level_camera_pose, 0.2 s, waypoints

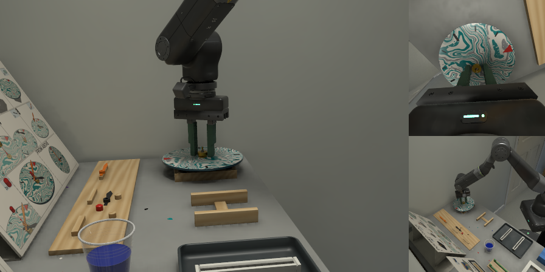R -11 228 838, 0 100 0, -94 0 35, 29. Camera 275, -1 23 97, 100 3 0
R497557460500600500406500535029

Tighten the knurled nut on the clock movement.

R497557460500600500401500486029
